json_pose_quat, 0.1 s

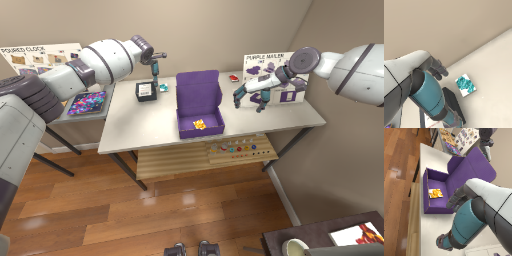R 600 -297 1041, -2 0 -100, 42 91 -1, 74, tips 22 11 154, 30 105 155, 6 105 154. L 943 160 985, -2 -1 -100, -100 -8 2, 105, tips 21 5 153, 30 -121 155, 6 -121 154. Base. Head -4 53. Camera 139 -5 1511, 60 -4 -80, -7 -100 0
{"right": {"position": [0.600, -0.297, 1.041], "rotation": [0.009, -0.216, -0.976, 0.001], "gripper": 0.074, "thumb": [0.022, 0.011, 0.154], "index": [0.030, 0.105, 0.155], "middle": [0.006, 0.105, 0.154]}, "left": {"position": [0.943, 0.160, 0.985], "rotation": [0.008, 0.736, -0.677, -0.003], "gripper": 0.105, "thumb": [0.021, 0.005, 0.153], "index": [0.030, -0.121, 0.155], "middle": [0.006, -0.121, 0.154]}, "base": [0.000, 0.000, 0.000], "head": [-0.071, 0.921]}

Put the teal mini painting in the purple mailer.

{"right": {"position": [0.600, -0.298, 1.041], "rotation": [0.009, -0.216, -0.976, 0.000], "thumb": [0.022, 0.012, 0.153]}, "left": {"position": [0.984, 0.147, 0.975], "rotation": [-0.003, 0.758, -0.652, 0.000], "gripper": 0.107, "index": [0.030, -0.122, 0.155]}}
